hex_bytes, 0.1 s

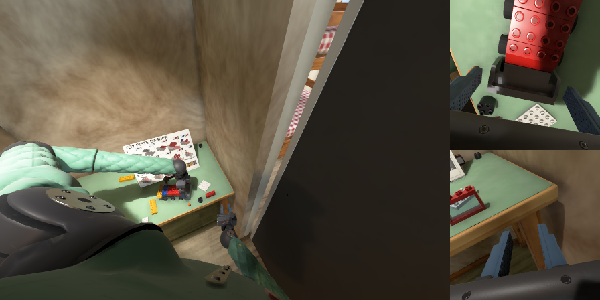R 5 920 409, -7 33 94, 100 5 6, 35. L -247 845 495, 1 100 -1, -5 1 100, 110. Base. Head 25 45. Camera 913, 0 71 70, 100 0 0

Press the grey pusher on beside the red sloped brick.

800800800800800800AF983B7F67F181B802956010800800800800800
